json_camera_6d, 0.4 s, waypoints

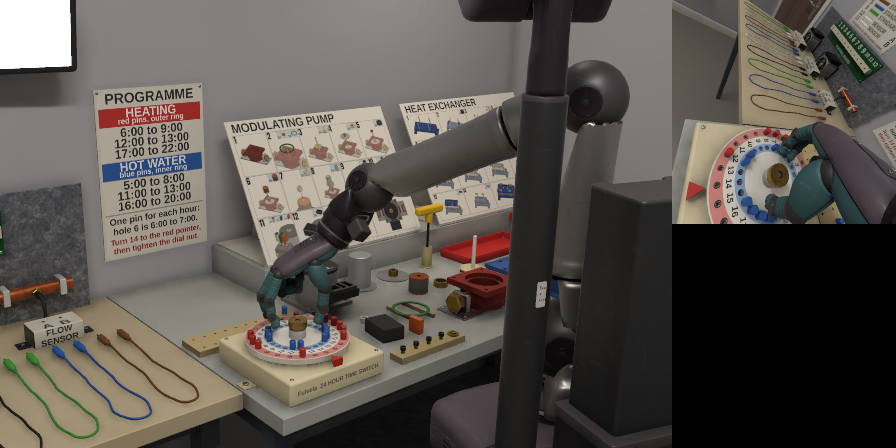R -62 148 1268, -2 96 28, -100 1 -10, 52, tips 14 12 124, 24 80 125, 6 80 125, -10 41 62, -22 40 56. Base. Camera 585, 1 -96 -28
{"arm": {"position": [-0.062, 0.148, 1.268], "rotation": [0.096, 0.276, -0.956, -0.995, 0.012, -0.097], "gripper": 0.052, "thumb": [0.014, 0.012, 0.124], "index": [0.024, 0.080, 0.125], "middle": [0.006, 0.080, 0.125], "ring": [-0.010, 0.041, 0.062], "little": [-0.022, 0.040, 0.056]}, "base": [0.000, 0.000, 0.000]}

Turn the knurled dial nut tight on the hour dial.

{"arm": {"position": [-0.061, 0.135, 1.265], "rotation": [0.096, 0.276, -0.956, -0.995, 0.012, -0.097], "gripper": 0.051, "thumb": [0.015, 0.014, 0.125], "index": [0.024, 0.080, 0.126], "middle": [0.006, 0.081, 0.125], "ring": [-0.010, 0.041, 0.064], "little": [-0.022, 0.039, 0.059]}, "base": [0.000, 0.000, 0.000]}
